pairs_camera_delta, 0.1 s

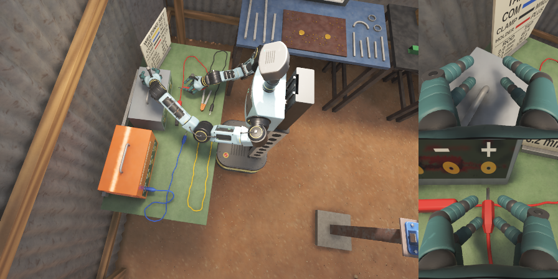R -140 -333 1492, -79 10 60, 11 -95 30, 26, tips 19 -21 131, 19 21 131, -19 15 130, -19 -16 130. L -335 -368 1326, -37 -58 72, 91 -37 17, 40, tips 19 28 131, 19 -28 131, -19 -28 131, -19 28 131. Base. Camera 2204, 5 -31 -95

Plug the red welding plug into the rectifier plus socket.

R: position x=-9 y=-2 z=+1 rotation rx=-0.3 ry=-0.5 rz=-0.4 thumb thumb_x=+0 thumb_y=+0 thumb_z=+0 index index_x=+0 index_y=+0 index_z=+0 middle middle_x=+0 middle_y=-23 middle_z=-11 ring ring_x=+0 ring_y=+23 ring_z=-11 | L: position x=+0 y=+1 z=+4 grip=+1 thumb thumb_x=+0 thumb_y=+0 thumb_z=+0 index index_x=+0 index_y=+0 index_z=+0 middle middle_x=+0 middle_y=-1 middle_z=+0 ring ring_x=+0 ring_y=+0 ring_z=+0 | base forward=+0 left=+0 turn_left=+0.0
